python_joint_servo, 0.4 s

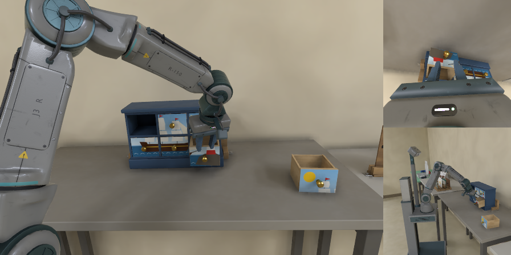R joints -5 23 -39 104 50 58 -99, 571 -145 128, 39 29 -87, -64 77 -3, 32. Torso joints 429. Base. Camera -103 -377 416, 88 36 -30, 36 -93 -5
arm.servo_j([-0.081, 0.395, -0.682, 1.807, 0.880, 1.008, -1.729])
arm.gripper.move(0.032)
torso.move(0.429)
base.move(0.000, 0.000, 0.000)

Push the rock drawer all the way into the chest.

arm.servo_j([-0.141, 0.369, -0.656, 1.964, 1.099, 0.707, -1.565])
